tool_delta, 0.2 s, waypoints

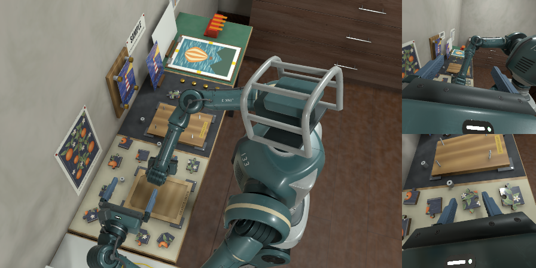R -116 1337 793, 11 65 76, 99 0 -15, 58. L -172 964 471, 28 7 96, 96 4 -28, 110. Base. Camera 1391, 1 83 56, 100 -2 0

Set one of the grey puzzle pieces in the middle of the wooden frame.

R490499508500500500500 L500500500 B500500500
